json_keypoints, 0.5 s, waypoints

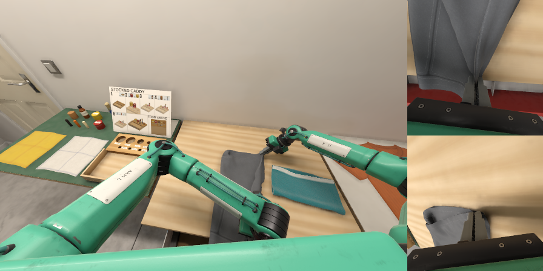R 594 -379 183, 12 49 -86, -21 -84 -50, 2. L 214 -179 209, 2 4 -100, -34 -94 -4, 4. Base. Camera 136 -9 819, 70 -4 -71, -6 -100 0
{"right": {"points": [579.8, -437.9, 286.6, 596.6, -369.8, 188.5, 591.8, -388.6, 177.2]}, "left": {"points": [211.4, -183.1, 328.6, 210.0, -190.0, 208.2, 218.2, -167.1, 209.3]}, "base": [0.0, 0.0, 0.000]}

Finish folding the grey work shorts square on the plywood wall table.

{"right": {"points": [579.8, -438.1, 286.4, 596.8, -369.7, 188.6, 591.9, -389.0, 176.9]}, "left": {"points": [216.7, -167.0, 349.7, 213.6, -178.8, 229.7, 220.8, -155.8, 229.7]}, "base": [0.1, -0.1, 0.000]}
